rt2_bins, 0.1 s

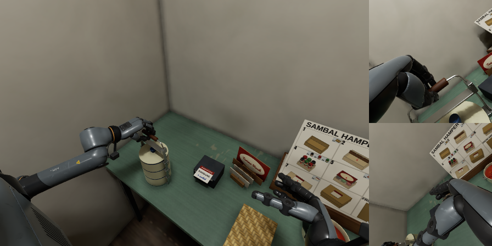R 472 -219 1248, 19 96 -19, 88 -26 -41, 96, tips 17 -13 122, 29 106 123, 6 107 125, -18 107 121. L 512 258 1102, 56 -10 -82, -81 13 -57, 11, tips 17 -33 124, 25 -62 124, 6 -60 124, -14 -58 121. Base. Camera 188 -210 1627, 58 49 -65, 63 -78 -3

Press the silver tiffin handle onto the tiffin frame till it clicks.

0 128 128 128 128 128 128 0 128 128 128 128 128 128 128 128 128 128 128 128 128 128 127 128 128 128 254 128 128 128 128 128 128 128 128 128 128 128 128 128 128 128
